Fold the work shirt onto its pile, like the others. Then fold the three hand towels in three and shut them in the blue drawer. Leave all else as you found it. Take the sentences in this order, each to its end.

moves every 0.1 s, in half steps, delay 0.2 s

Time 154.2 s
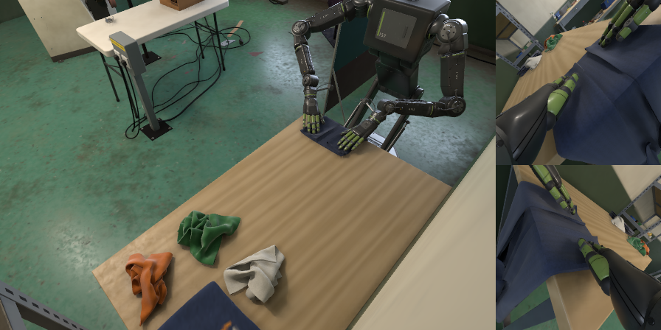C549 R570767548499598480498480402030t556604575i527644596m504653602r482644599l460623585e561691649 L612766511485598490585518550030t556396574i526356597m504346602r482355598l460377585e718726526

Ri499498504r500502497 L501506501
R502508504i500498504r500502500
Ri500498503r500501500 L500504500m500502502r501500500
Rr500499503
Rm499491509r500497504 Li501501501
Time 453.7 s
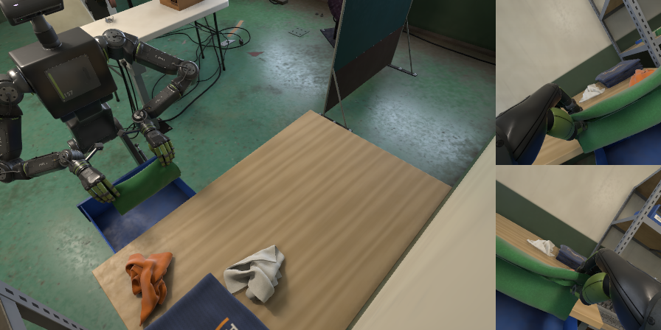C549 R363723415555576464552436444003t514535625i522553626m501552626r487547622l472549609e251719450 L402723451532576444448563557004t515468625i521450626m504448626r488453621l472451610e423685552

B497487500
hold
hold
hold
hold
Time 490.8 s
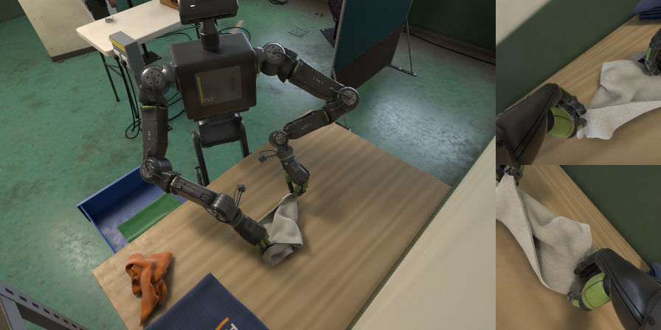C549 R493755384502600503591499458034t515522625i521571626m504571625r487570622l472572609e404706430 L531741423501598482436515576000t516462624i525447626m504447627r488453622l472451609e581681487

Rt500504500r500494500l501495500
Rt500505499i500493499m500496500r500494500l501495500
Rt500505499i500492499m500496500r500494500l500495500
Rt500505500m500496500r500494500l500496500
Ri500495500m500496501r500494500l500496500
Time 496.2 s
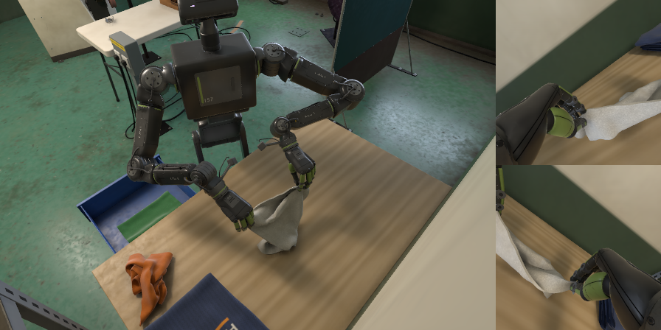C549 R487718381525596488570473434000t515539625i522553626m505551625r487547622l472549609e392705431 L534717414510594469444531577000t516462624i525447626m504446627r488453622l472451609e583672484

R488452499490514491500 L498454485491508495500
R488454499490514491500 L498454485491508495500
R485452500492516492500 L495452486489510495500
R485454500492516492500 L495450486488510497500
R485454500490514491500 L496450484488508497500
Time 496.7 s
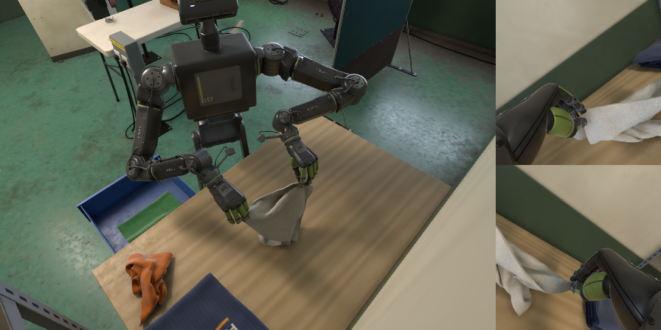C549 R484705380531592476558462428000t515539625i522553626m505552626r487547622l472549609e391706432 L534706410511591459452541578000t516461624i525447626m504446627r488453622l472451609e584667485

R485454500490514491500 L494450484491508495500
R485454500492514492500 L494450484491508495500e503476497
R485454500492514492500 L492450485489508495500
R485452500490514491500 L493450486489508495500
R485452502490514491500e505494495 L491450487489510495500
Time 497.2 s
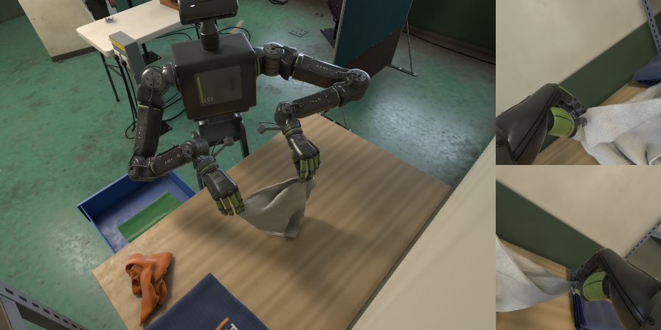C549 R481693379534587464545452425000t515539625i522553626m505552626r487547622l472549609e392706433 L533693405511586450460550577000t517461624i525447626m504446627r488453622l472451609e585663485

R487454503490514491500 L491450487491510495500
R485454500491512494500 L491450489490508497500
R485454500491508495500 L491452489488508497500
R484452500489506495500 L491454489488508497500
R483452502489506495500 L491454489488508497500
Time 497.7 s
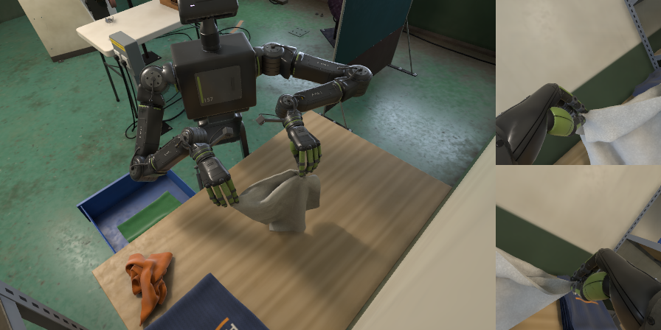C549 R478681379535581453532442425000t515539625i522553626m505552626r487547622l472549609e394705431 L531680401509581441468558575000t516457623i526446626m505455623r488453622l472451609e586658485

R483454502490506497500 L491452489490506497500e499480496
R485452502490506497500 L491452489490506497500
R483454502491506495500 L489452489488508497500
R482454504489506495500 L488454491488508497500
R482452504489508495500 L488452491488508497500
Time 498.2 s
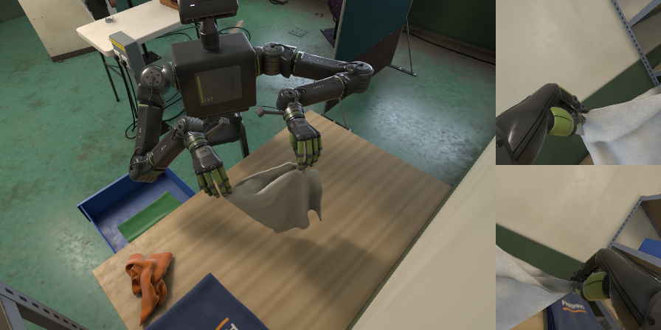C549 R474668378535575444526434429000t515539625i522553626m505552626r487547622l472549609e395702428 L528667397507574434474566571000t516456623i526446626m505455623r488453622l472451609e586654485

R482454504491508495500i497477489 L488452491488508497500
R484456504491506495500e500482484 L488456491490506497500
R485460502490504497500 L488460492490506497500e497484495
R487466501492504498500 L489466493492506498500e499486498
R489474503 L493474496494504498500
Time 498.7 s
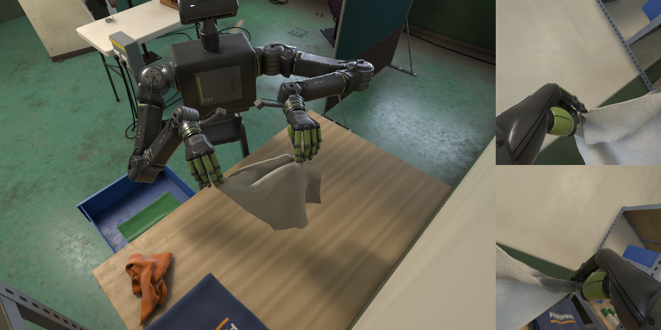C549 R470656378535568435519427434000t515540625i522553626m505552626r487547622l472549609e396698425 L526655394504567426481573566000t516456623i526446626m505455623r488453622l472451609e586652484

R493486502499502498500 L496486501
L498494501
hold
hold
hold
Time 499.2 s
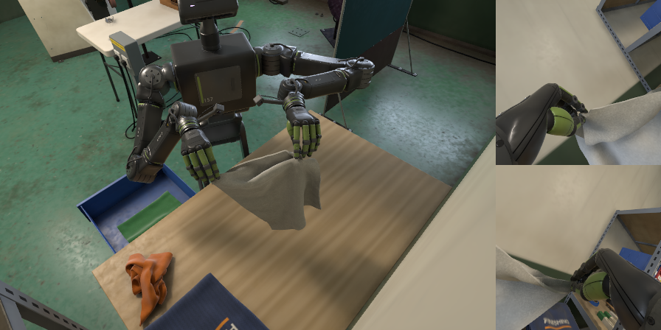C549 R468652378534566433517425436000t515540625i522553626m505552626r487547622l472549609e396696424 L524651393503565424483575564000t516456623i526446626m505455623r488453622l472451609e585650484

hold
hold
hold
hold
hold
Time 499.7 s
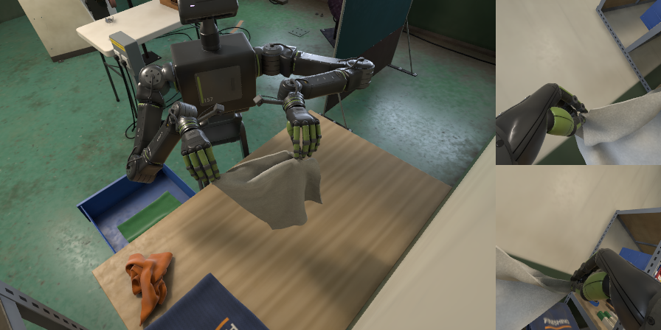C549 R468652378534566433517425436000t515540625i522553626m505552626r487547622l472549609e396696424 L524651392503565424483575564000t516456623i526446626m505455623r488453622l472451609e585650483

hold
hold
hold
hold
hold
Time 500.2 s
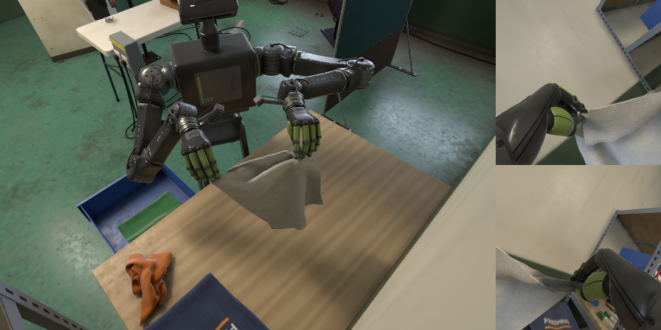C549 R468652378534566433517425436000t515540625i522553626m505552626r487547622l472549609e396696424 L524651392503565424483575564000t516456623i526446626m505455623r488453622l472451609e585650483

hold
hold
hold
hold
hold
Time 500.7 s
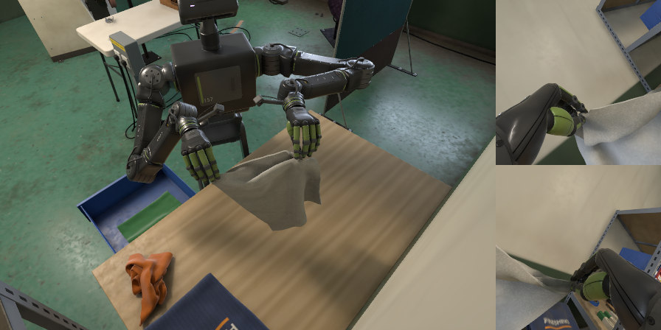C549 R468652378534566433517425436000t515540625i522553626m505552626r487547622l472549609e396696424 L524651392503565424483575564000t516456623i526446626m505455623r488453622l472451609e585650483

hold
hold
hold
hold
hold
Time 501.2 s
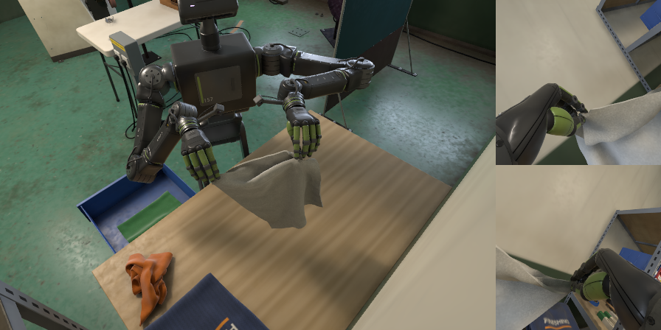C549 R468652378534566433517425436000t515540625i522553626m505552626r487547622l472549609e396696424 L524651392503565424483575564000t516456623i526446626m505455623r488453622l472451609e585650483

hold
hold
hold
hold
hold
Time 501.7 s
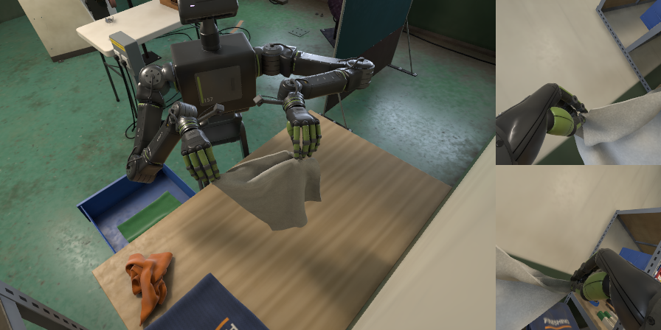C549 R468652378534566433517425436000t515540625i522553626m505552626r487547622l472549609e396696424 L524651392503565424483575564000t516456623i526446626m505455623r488453622l472451609e585650483

hold
hold
hold
hold
hold
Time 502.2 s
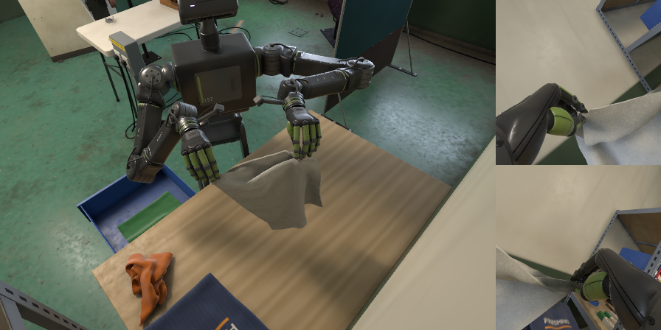C549 R468652378534566433517425436000t515540625i522553626m505552626r487547622l472549609e396696424 L524651392503565424483575564000t516456623i526446626m505455623r488453622l472451609e585650483

hold
hold
hold
hold
hold
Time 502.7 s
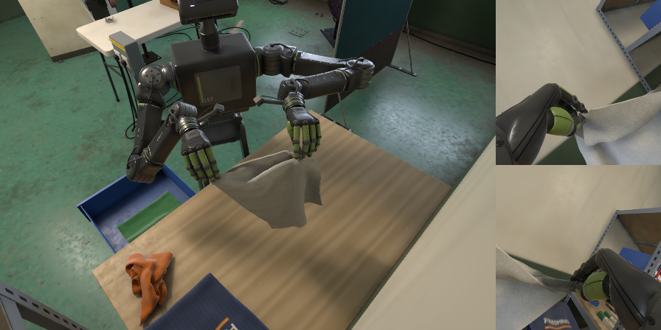C549 R468652378534566433517425436000t515540625i522553626m505552626r487547622l472549609e396696424 L524651392503565424483575564000t516456623i526446626m505455623r488453622l472451609e585650483

hold
hold
hold
hold
hold
hold
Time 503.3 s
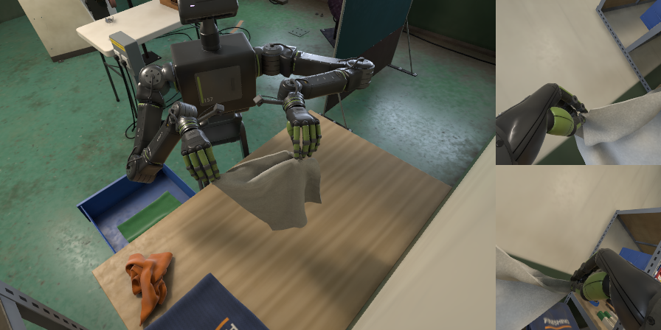C549 R468652378534566433517425436000t515540625i522553626m505552626r487547622l472549609e396696424 L524651392503565424483575564000t516456623i526446626m505455623r488453622l472451609e585650483

hold
hold
hold
hold
hold
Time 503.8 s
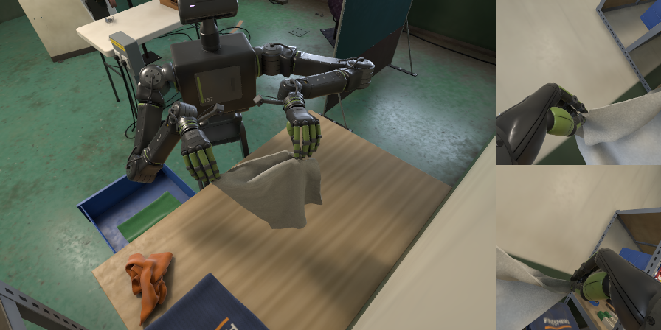C549 R468652378534566433517425436000t515540625i522553626m505552626r487547622l472549609e396696424 L524651392503565424483575564000t516456623i526446626m505455623r488453622l472451609e585650483

hold
hold
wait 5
B497500503
B489501512
B477502524
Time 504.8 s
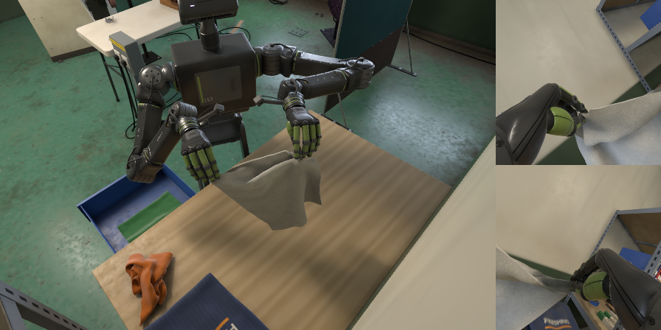C549 R468652378534566433517425436000t515540625i522553626m505552626r487547622l472549609e396696424 L524651392503565424483575564000t516456623i526446626m505455623r488453622l472451609e585650483

B464502536
B453502547
B445502556
B439502562
B436502566
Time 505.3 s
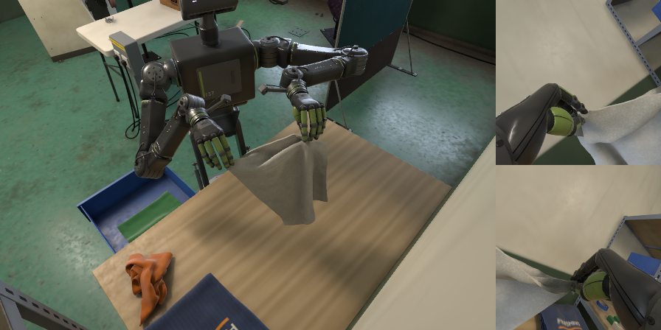C549 R479652394541566437523425438000t515540625i522553626m505552626r487547622l472549609e402696432 L533651414511565425476575562000t516456623i526446626m505455623r488453622l472451609e585650511

Lt504472485 B435502566
B437502564
B442502560
B449502553
R498500496 B457502544
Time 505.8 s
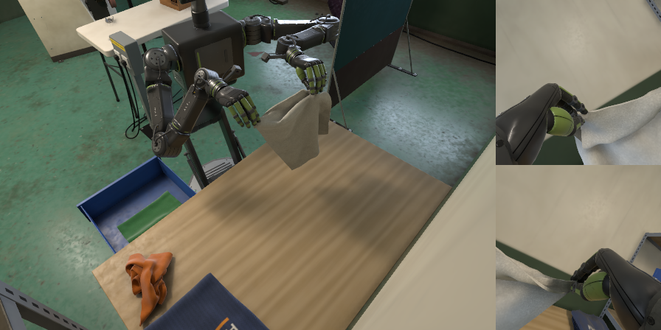C549 R497652435555566448537425445000t515540625i522553627m505552626r487547622l472549609e413696453 L545651468529565429463575554000t515456623i526446626m505455623r488453622l472451609e572650574

L499500494 B468502533
B481501520
B493500508
hold
hold
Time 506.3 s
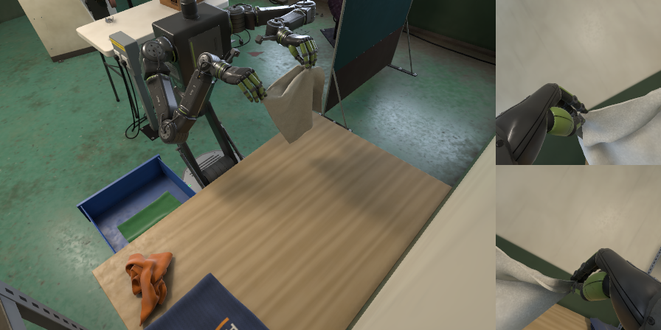C549 R502652463562565457545425451000t515540625i522553627m505552626r487547622l472549609e417696467 L545650502539564434455576548000t515456623i526446626m505455623r488453622l472451609e556650610

hold
hold
hold
hold
hold
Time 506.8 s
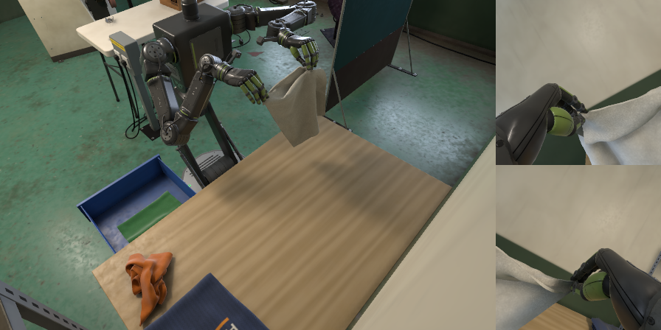C549 R503652461562566457545425451000t515540625i522553627m505552626r487547622l472549609e418696467 L546651501539565435455575548000t515456623i526446626m505455623r488453622l472451609e556650610

hold
hold
hold
hold
hold
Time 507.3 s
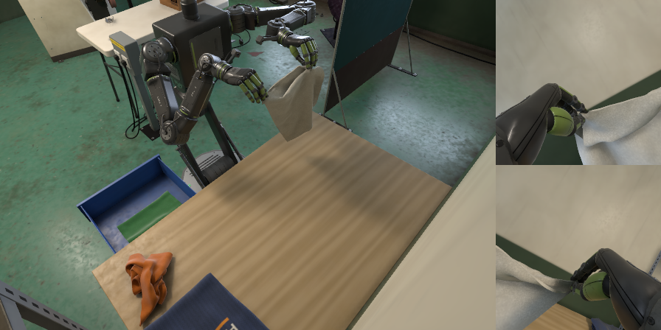C549 R503652462562566457545425451000t515540625i522553627m505552626r487547622l472549609e418696467 L546651501539565435455575548000t515456623i526446626m505455623r488453622l472451609e556650610

hold
hold
hold
hold
hold
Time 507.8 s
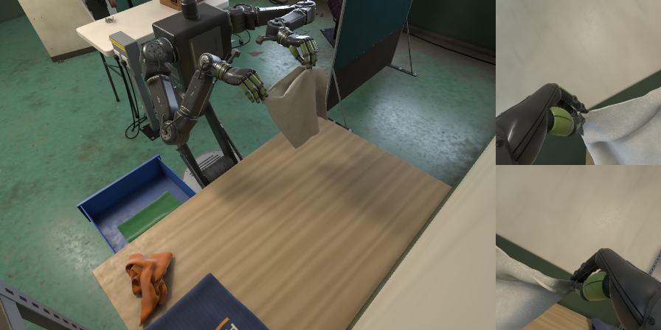C549 R503652462562566457545425451000t515540625i522553627m505552626r487547622l472549609e418696467 L546651501539565435455575548000t515456623i526446626m505455623r488453622l472451609e556650610

hold
hold
hold
hold
hold
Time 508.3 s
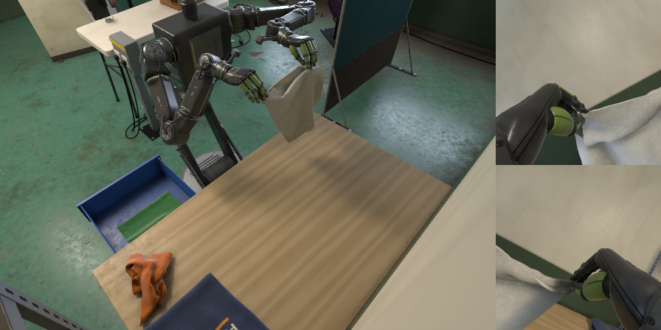C549 R503652462562566457545425451000t515540625i522553627m505552626r487547622l472549609e418696467 L546651501539565435455575548000t515456623i526446626m505455623r488453622l472451609e556650610

hold
hold
hold
hold
hold
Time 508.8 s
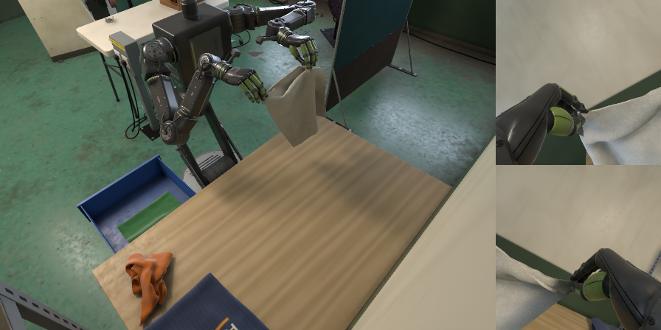C549 R503652462562566457545425451000t515540625i522553627m505552626r487547622l472549609e418696467 L546651501539565435455575548000t515456623i526446626m505455623r488453622l472451609e556650610

hold
hold
hold
hold
hold
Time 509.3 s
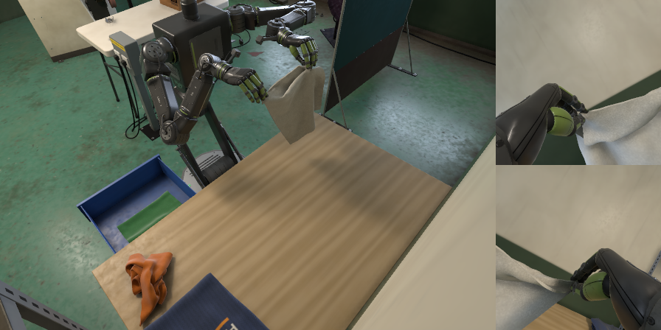C549 R503652462562566457545425451000t515540625i522553627m505552626r487547622l472549609e418696467 L546651501539565435455575548000t515456623i526446626m505455623r488453622l472451609e556650610

hold
hold
hold
hold
hold
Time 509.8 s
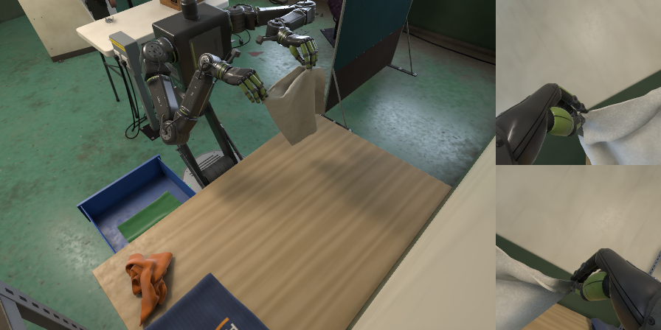C549 R503652462562566457545425451000t515540625i522553627m505552626r487547622l472549609e418696467 L546651501539565435455575548000t515456623i526446626m505455623r488453622l472451609e556650610

hold
hold
hold
hold
hold
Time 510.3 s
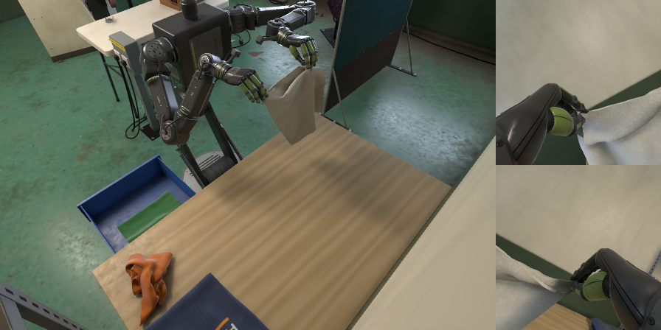C549 R503652462562566457545425451000t515540625i522553627m505552626r487547622l472549609e418696467 L546651501539565435455575548000t515456623i526446626m505455623r488453622l472451609e556650610

hold
hold
hold
hold
hold
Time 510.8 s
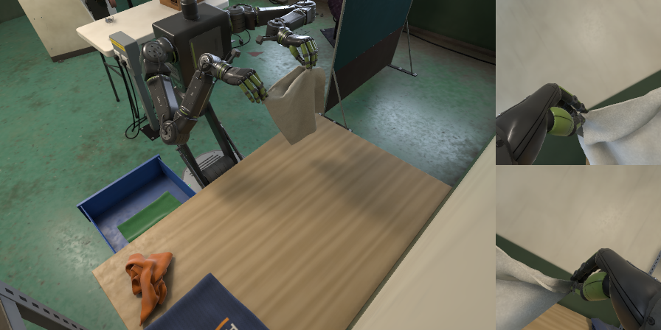C549 R503652462562566457545425451000t515540625i522553627m505552626r487547622l472549609e418696467 L546651501539565435455575548000t515456623i526446626m505455623r488453622l472451609e556650610

hold
hold
hold
hold
hold
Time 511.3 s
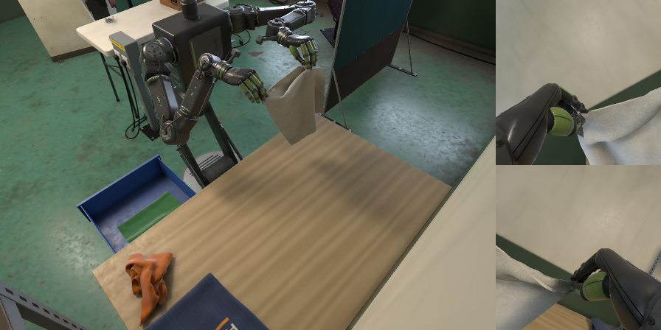C549 R503652462562566457545425451000t515540625i522553627m505552626r487547622l472549609e418696467 L546651501539565435455575548000t515456623i526446626m505455623r488453622l472451609e556650610

hold
hold
hold
hold
hold
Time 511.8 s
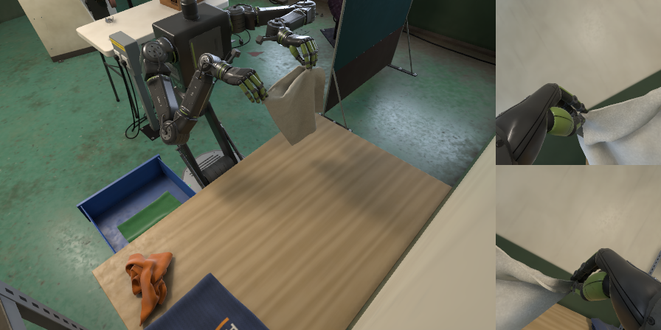C549 R503652462562566457545425451000t515540625i522553627m505552626r487547622l472549609e418696467 L546651501539565435455575548000t515456623i526446626m505455623r488453622l472451609e556650610

hold
hold
hold
hold
hold
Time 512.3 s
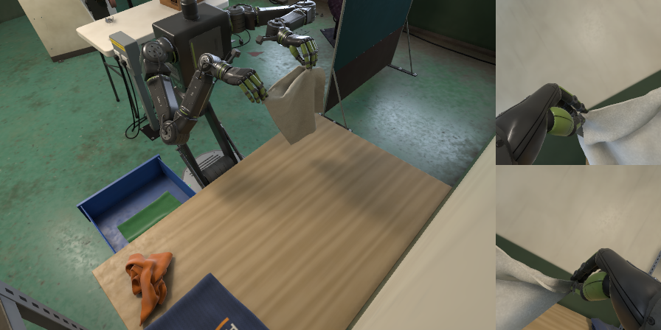C549 R503652462562566457545425451000t515540625i522553627m505552626r487547622l472549609e418696467 L546651501539565435455575548000t515456623i526446626m505455623r488453622l472451609e556650610

hold
hold
hold
R494498503 L493504502
R492498506501500501500 L489510503501500501500
R490500507503500503500 L485518505503500503500
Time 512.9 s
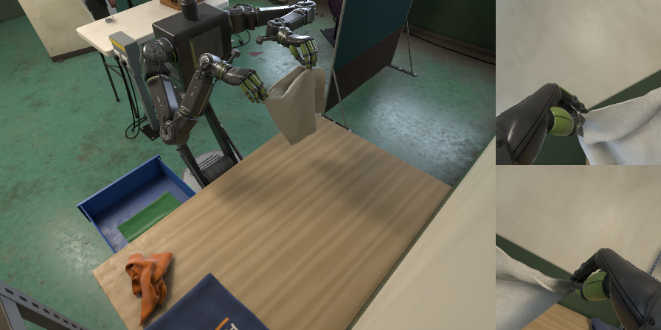C549 R503652462562566457545425451000t515540625i522553627m505552626r487547622l472549609e418696467 L546651501539565435455575548000t515456623i526446626m505455623r488453622l472451609e556650610

R489500509503500503500 L483524506504500504500
R488502510504500504500 L482530505504500504500
R486502512504500504500 L480530503504500504500
R486502512504500504500 L479532505506500503500
R486500512504500504500 L479532508506500503500
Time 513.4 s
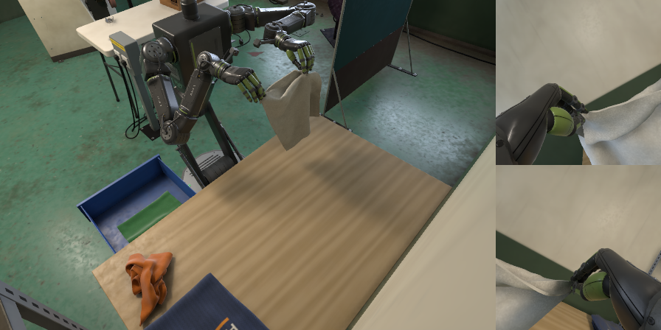C549 R501653464560568459547428449000t515540625i522553627m505552626r487547622l472549609e418696467 L542657502537568436453573550000t515456623i526446626m505455623r488453622l472451609e556652609

R488500513504500504500 L480532506504500504500
R488502513504500504500 L479532505506500506500e500508489
R486502512504500507500 L479532505506500506500e500506489
R486502512504500507500 L479530505506500503500e501508490
R486500512504500504500 L480532506506500503500e498510487
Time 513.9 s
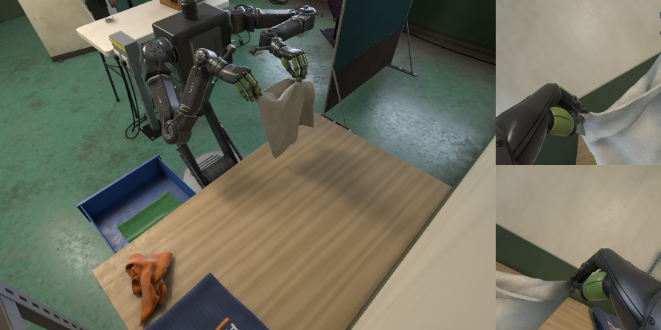C549 R498654467558572462550432446000t515540625i522553627m505552626r487547622l472549609e420695467 L537667504534572440450568553000t515456623i526446626m505455623r488453622l472451609e556655607

R486502512504500504500 L479532505504500504500
R486500512504502504500 L479530505504500504500
R486500512504502504500 L480532506506500506500
R486502512504500504500 L480532506506500506500
R486502512504500504500 L480532506506500503500
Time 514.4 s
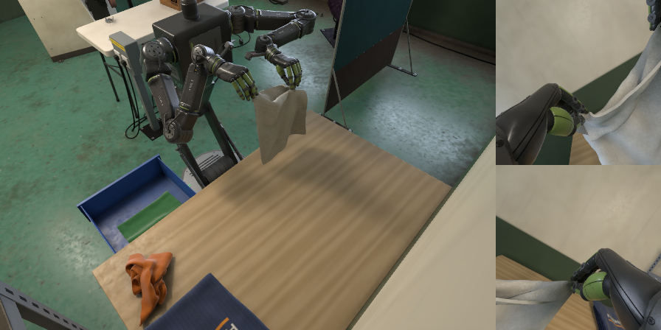C549 R495655470554576464553437443000t515540625i522553626m505552626r487547622l472549609e422694467 L532676505532576443448564556000t515456623i526446626m505455623r488453622l472451609e556659604

R486502512504500504500 L479530505506500503500
R488500510504500504500 L482526505504500504500
R490500507 L485520505503500503500
R493500507501500501500 L489514503
R494500506501500501500 L493508502501500501500
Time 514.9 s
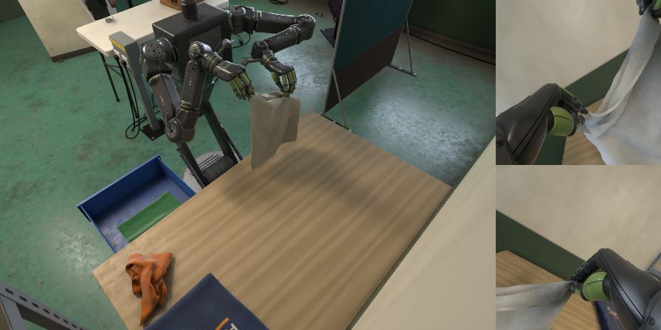C549 R492656473551580467555441441000t515540625i522553626m505552626r487547622l472549609e424693468 L528685506529580447445559559000t515456623i526446626m505455623r488453622l472451609e555663601

hold
hold
hold
hold
hold
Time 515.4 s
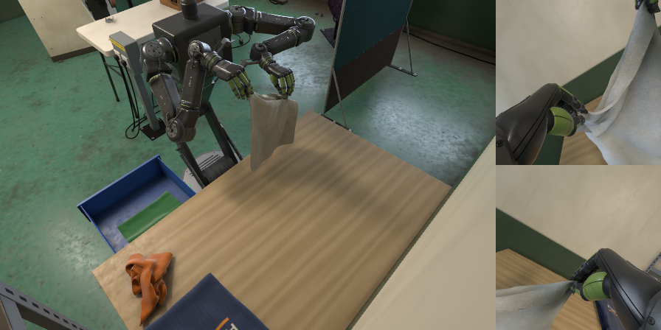C549 R491657474550581468555442440000t515540625i522553626m505552626r487547622l472549609e424693468 L526687507528581448445558560000t515456623i526446626m505455623r488453622l472451609e555665600

hold
hold
hold
hold
hold
